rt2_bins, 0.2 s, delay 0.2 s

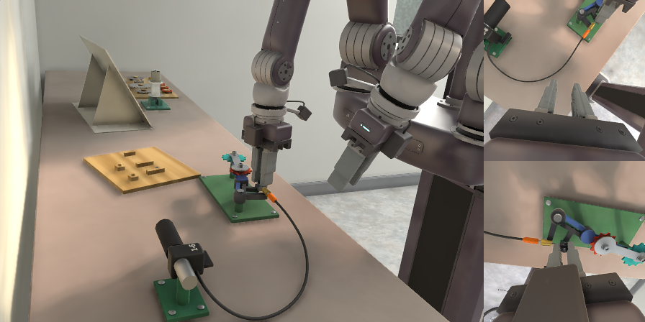R 347 -77 69, 0 0 -100, 34 -94 0, 15. L 316 159 163, 18 -34 -92, -89 -46 0, 30. Base. Camera 718 709 419, -36 -87 -34, -93 35 7

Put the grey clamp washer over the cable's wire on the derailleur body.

0 128 128 128 128 128 128 255 128 128 128 128 128 128 173 128 128 128
